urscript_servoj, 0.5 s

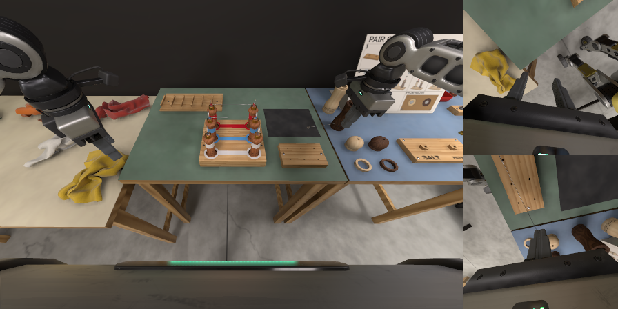R joints 81 61 -82 88 84 -91 -63, 476 -365 145, 0 -4 -100, 100 0 0, 0. L joints 60 71 -52 127 89 -104 2, 340 290 195, 0 0 -100, -76 -64 0, 50. Torso joints 477. Base. Head 0 55. Camera 112 0 489, 57 0 -82, 0 -100 0
servoj([1.4130, 1.0578, -1.4383, 1.5379, 1.4633, -1.5838, -1.0945]) # right
rq_move(255) # right
servoj([1.0552, 1.2428, -0.9006, 2.2112, 1.5463, -1.8093, 0.0403]) # left
rq_move(140) # left
set_torso([0.477])
set_base([0.000, 0.000, 0.0000])
set_head([0.0005, 0.9586])

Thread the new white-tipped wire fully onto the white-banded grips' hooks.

servoj([1.4122, 1.0570, -1.4385, 1.5368, 1.4630, -1.5833, -1.0949]) # right
set_base([-0.018, 0.000, 0.0000])
